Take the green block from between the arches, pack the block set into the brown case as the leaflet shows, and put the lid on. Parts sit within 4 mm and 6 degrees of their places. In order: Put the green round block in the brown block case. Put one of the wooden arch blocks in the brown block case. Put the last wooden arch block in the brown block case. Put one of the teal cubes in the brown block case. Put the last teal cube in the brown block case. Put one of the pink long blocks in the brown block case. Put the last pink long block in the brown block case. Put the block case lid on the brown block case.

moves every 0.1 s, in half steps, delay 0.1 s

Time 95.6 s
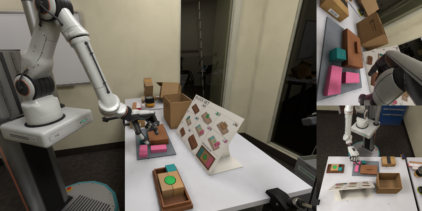C520 R490607431546588488550485585041t521523677i521610679m509562605r486557594l470555584e407459418

R466496551494464502500
R466496553494462500500
R468496553494462500500
R468498551494464502500
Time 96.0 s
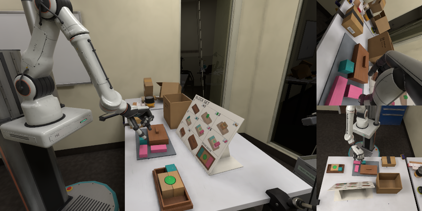C520 R482606445548588497522492597041t521523677i521610679m509562605r486557594l470555584e405457421

R470500547494464502500
R474504543494464500500
R477510537494466500500
R481518527496470502500
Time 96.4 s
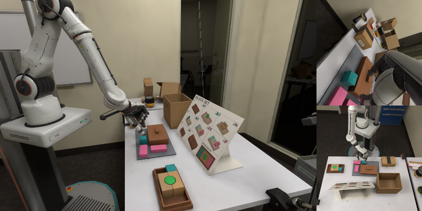C520 R477606454548588503498497600041t521523677i521610679m509562605r486557594l470555584e405456424

R487526517496476502500
R492534508498484502500
R496536504
R498528500
